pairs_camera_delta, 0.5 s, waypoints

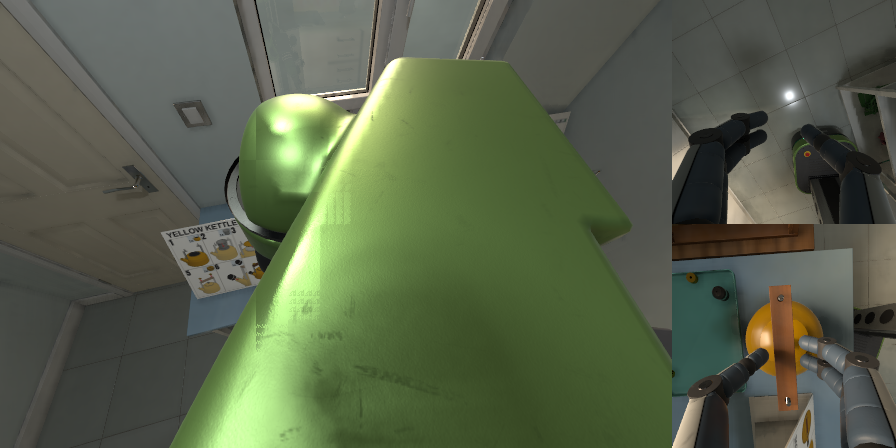R 20 2 825, 27 49 83, 26 79 -55, 33, tips 0 -25 145, 12 25 146, -12 25 146. L -613 690 528, -10 52 85, 27 -80 53, 36, tips 0 27 146, 12 -26 147, -12 -26 147. Base. Head -85 57. Camera 895, 0 -55 -83

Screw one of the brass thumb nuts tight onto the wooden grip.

R: position x=+4 y=-31 z=-6 rotation rx=-3.1 ry=+3.0 rz=-17.7 grip=-1 thumb thumb_x=+0 thumb_y=+0 thumb_z=+0 index index_x=+0 index_y=+0 index_z=+1 middle middle_x=+0 middle_y=+0 middle_z=+1 | L: position x=+0 y=+0 z=+0 grip=-1 thumb thumb_x=+0 thumb_y=+0 thumb_z=+0 index index_x=+0 index_y=+0 index_z=-1 middle middle_x=+0 middle_y=+0 middle_z=-1 | base forward=+0 left=+0 turn_left=+0.0
